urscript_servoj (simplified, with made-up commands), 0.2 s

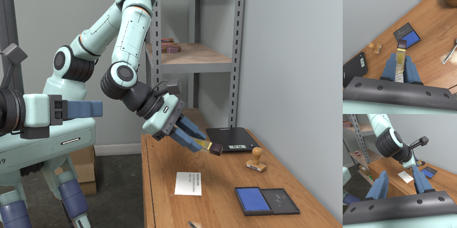R joints 2 30 -3 93 59 79 38, 393 -30 996, -9 97 -22, 97 13 20, 56. L joints 4 35 26 108 77 -72 86, 468 200 883, 53 56 -64, 25 -82 -51, 21. Torso joints 284. Camera 901 -285 1171, -69 65 -32, 68 73 0
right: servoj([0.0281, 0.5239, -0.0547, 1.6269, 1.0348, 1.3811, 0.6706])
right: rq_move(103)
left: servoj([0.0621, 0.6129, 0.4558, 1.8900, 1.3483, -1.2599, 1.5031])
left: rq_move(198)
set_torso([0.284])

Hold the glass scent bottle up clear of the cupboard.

right: servoj([-0.0883, 0.5779, -0.0328, 1.5516, 0.9841, 1.2110, 0.6132])
left: servoj([0.2013, 0.3487, 0.5257, 2.0268, 1.4780, -0.9399, 1.0865])
left: rq_move(255)
